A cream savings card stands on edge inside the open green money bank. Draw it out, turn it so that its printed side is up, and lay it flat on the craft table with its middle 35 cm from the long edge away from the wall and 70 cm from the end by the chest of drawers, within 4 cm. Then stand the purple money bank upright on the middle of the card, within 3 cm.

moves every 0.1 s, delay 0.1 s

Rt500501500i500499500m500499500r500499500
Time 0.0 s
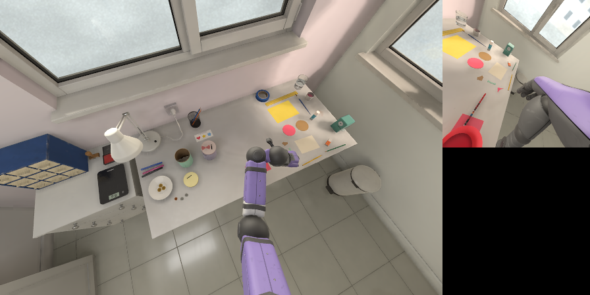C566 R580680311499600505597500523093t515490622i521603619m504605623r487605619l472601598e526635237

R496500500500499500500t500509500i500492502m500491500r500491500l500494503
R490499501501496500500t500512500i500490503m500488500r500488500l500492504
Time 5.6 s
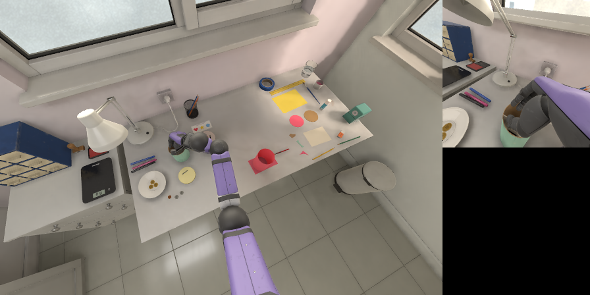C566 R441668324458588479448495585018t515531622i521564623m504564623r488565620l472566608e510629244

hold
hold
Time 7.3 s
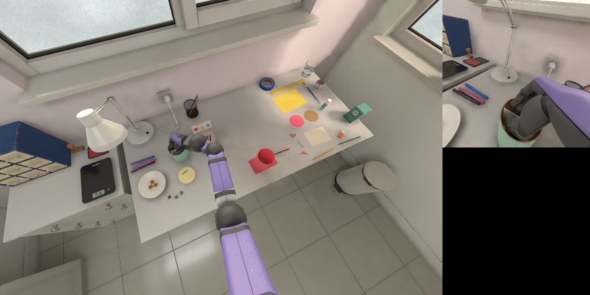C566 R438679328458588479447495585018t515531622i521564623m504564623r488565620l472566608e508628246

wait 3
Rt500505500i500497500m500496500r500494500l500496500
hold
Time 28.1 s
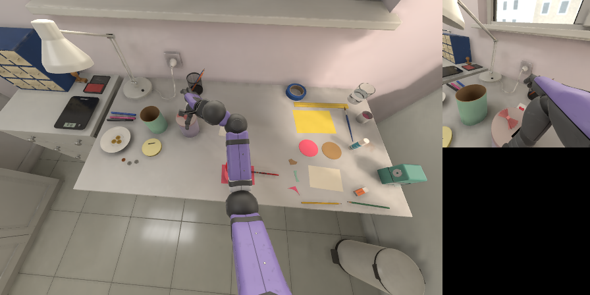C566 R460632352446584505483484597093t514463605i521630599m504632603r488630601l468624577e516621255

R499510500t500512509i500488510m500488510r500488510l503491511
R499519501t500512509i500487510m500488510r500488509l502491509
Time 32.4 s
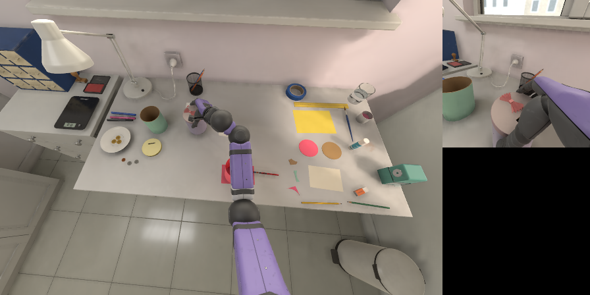C566 R474641355446583513498483599092t515491622i521600620m503595623r488593620l472592603e520628247

R554506501500515501500
R553505498500515501500
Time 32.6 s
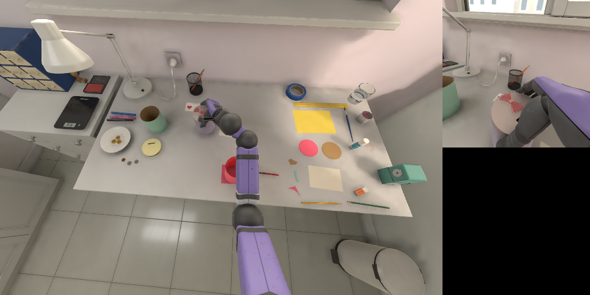C566 R482642355447583517506483598092t515491622i521600620m503595623r488593620l472592603e521629246

R553505495500514501500
R552504493501514501500
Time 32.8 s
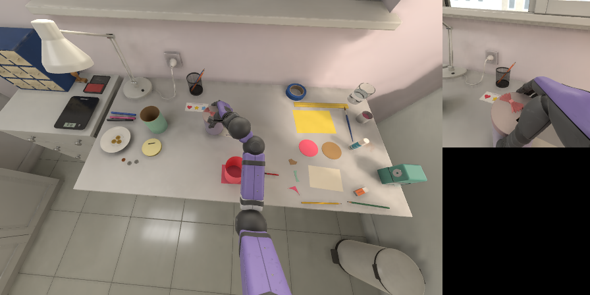C566 R493643355449583523516483597092t515491622i521600620m503595623r488593620l472592603e524632242

R548504492501513501500
R540505491500511501500t499518502i499492502m502491500
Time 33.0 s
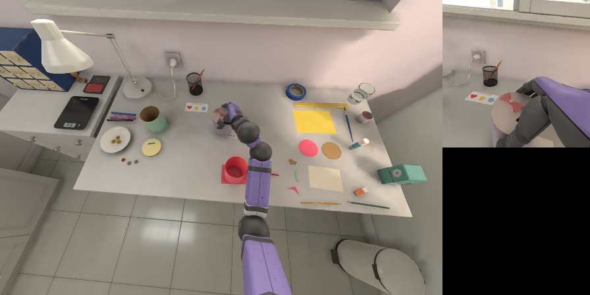C566 R504644353450582529526483595092t515491622i522600620m503595623r488593620l472592603e526634237

R526506495500508501500
R512508498500504500500
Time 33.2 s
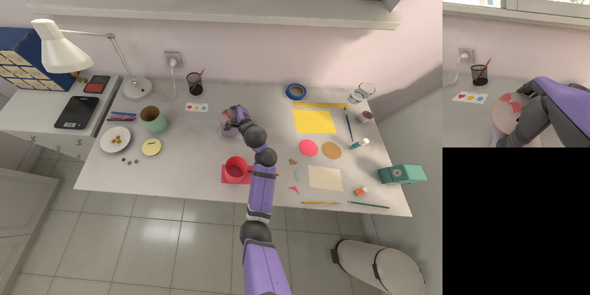C566 R513645352452581533534483592092t514491622i522600620m504595623r488593620l472592603e528637233

R503507499
hold
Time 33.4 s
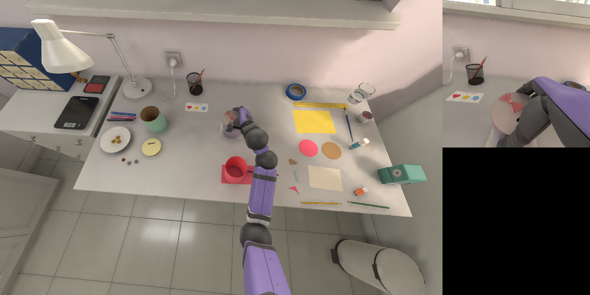C566 R514647351453582533535483592092t514491622i522600620m504595623r488593620l472592603e528637232

hold
Rt500509502i499496501m501496500
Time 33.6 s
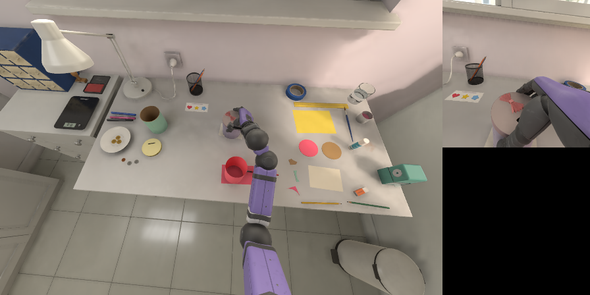C566 R514647351453582533535483592092t514491622i522600620m504595623r488593620l472592603e528637231

Rt499500500i500499500m500501500
Rt500498500i500501500m500502500r500502500l500502499
Rt500497499i500502499m500502500r500503500l500503498
Rt500496498i500503499m500503500r500505500l500505498
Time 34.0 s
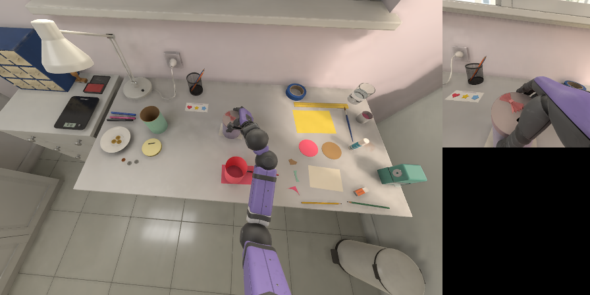C566 R514647351453582533535483592093t514490622i522601620m504597623r488593620l472592603e528637232

Rt500493496i500508496m500512498r500512499l500510495
Rt502487494i500514491m500517494r500520493l498518488
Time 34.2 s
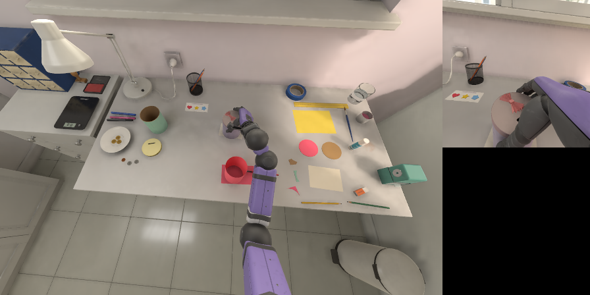C566 R514647351453582533535483592093t514487621i522603619m504598623r487596620l472595601e528637232

Rt502490496i499512493r500517493l499517488
Rt499496497m500510494r500512494l499510492
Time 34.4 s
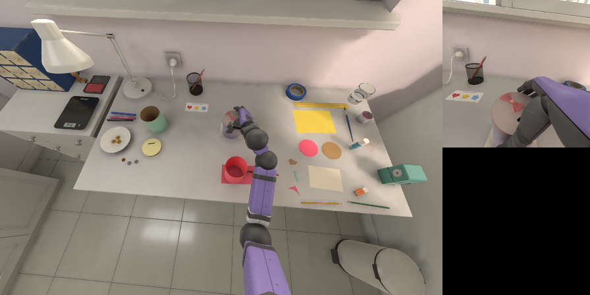C566 R514647351453582533535483592093t515479617i522612614m504611619r487610616l471607594e528637232

Rt499500499m500505497l501502498
R500497500
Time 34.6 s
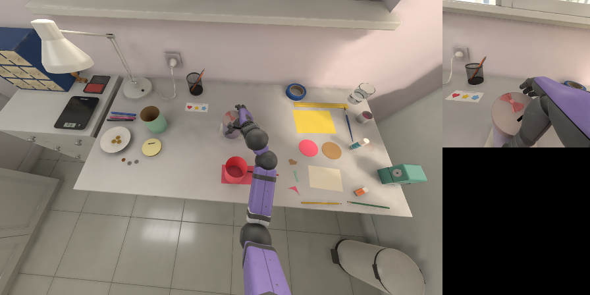C566 R514647351453582533535483592093t515476616i521616612m504615617r487615613l471613589e528637232

R500492500t501500500r500501499
R500484501t501500500
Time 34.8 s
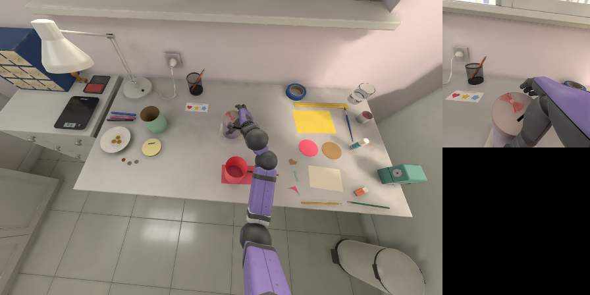C566 R514647351453582533535483592093t514477615i521617612m504617615r487617612l472613590e528637232

R501476500l500501500
R502468498502501500500
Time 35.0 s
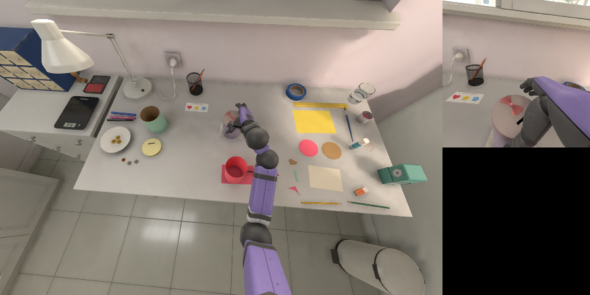C566 R514642352453582533535483592093t515477615i521617612m504618615r487618612l472612590e529636234

R505463496504503499500
R507462494505504499500
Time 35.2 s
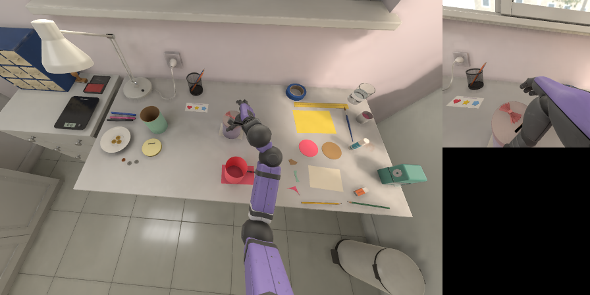C566 R515635351453581535536481591093t515477615i521617612m504618615r487618612l472613590e529635235

R509464492506504499500
R508470493506504499500
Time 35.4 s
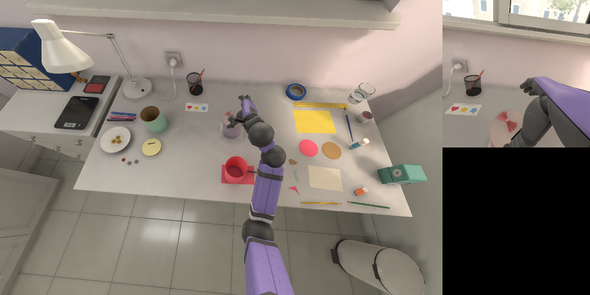C566 R516629350455580539538478590093t515477615i521617612m504618615r487618612l472613590e530635235

R505480494504502499500
R502489497502501499500
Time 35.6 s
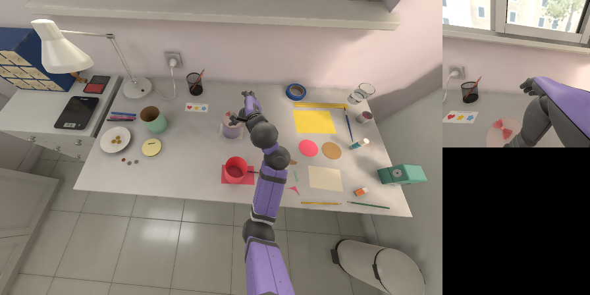C566 R518622349457579544541474587093t515477615i521617612m504618615r487618612l472613590e530635235

R502495500
hold
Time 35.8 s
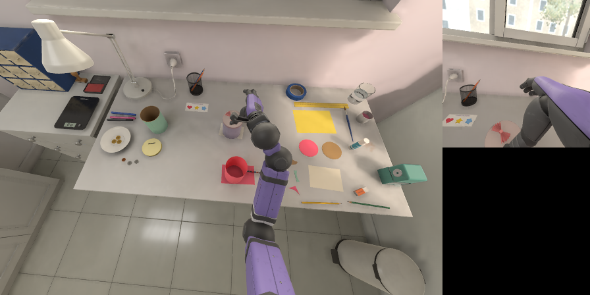C566 R518620348458578546541472587093t515477615i521617612m504618615r487618612l472613590e530635235

hold
hold
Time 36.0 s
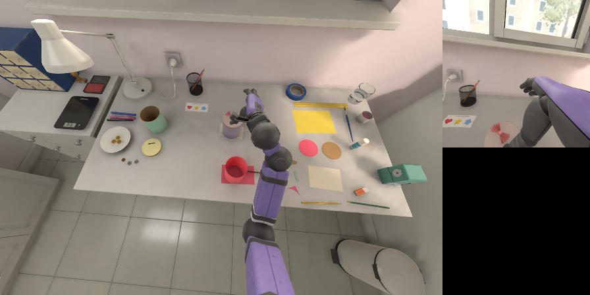C566 R518620348458578546541472587093t515477615i521617612m504618615r487618612l472613590e530635235

hold
hold
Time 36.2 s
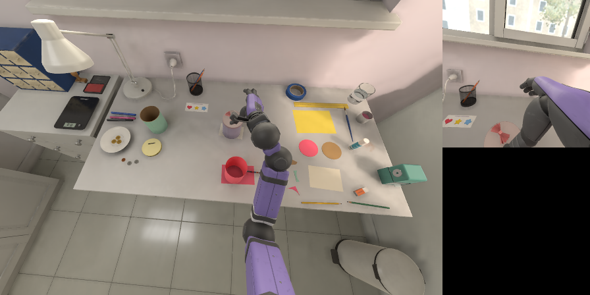C566 R518620348458578546541472587093t515477615i521617612m504618615r487618612l472613590e530635235

hold
hold
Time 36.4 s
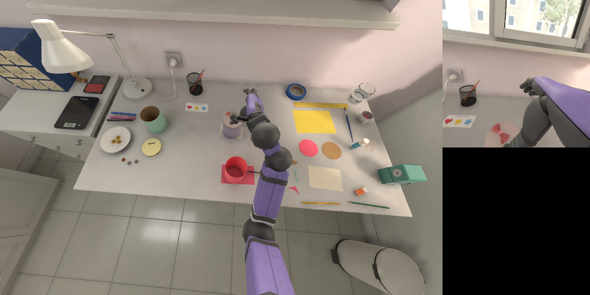C566 R518620348458578546541472587093t515477615i521617612m504618615r487618612l472613590e530635235

hold
hold
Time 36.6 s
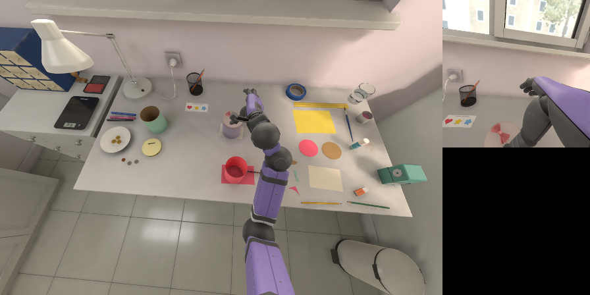C566 R518620348458578546541472587093t515477615i521617612m504618615r487618612l472613590e530635235

done
